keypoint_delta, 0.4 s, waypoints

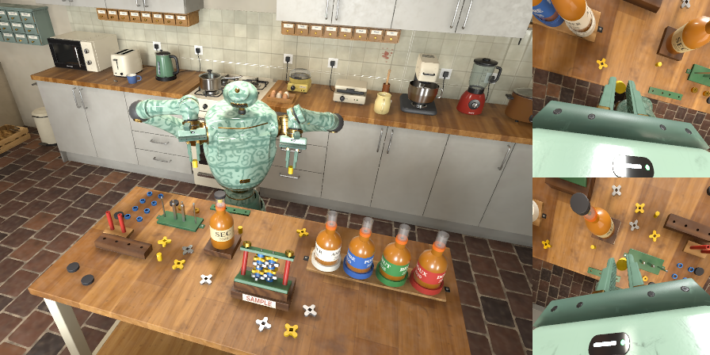R -278 736 1271, 8 92 -38, -97 -2 -26, 19. L 120 779 1301, -8 93 -37, -98 0 21, 19. Base. Camera 1106, 1 54 84, 100 -2 0

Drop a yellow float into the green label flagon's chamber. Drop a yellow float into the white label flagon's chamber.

R501500500495500498504500501 L501500500505501499495501501 B541564483
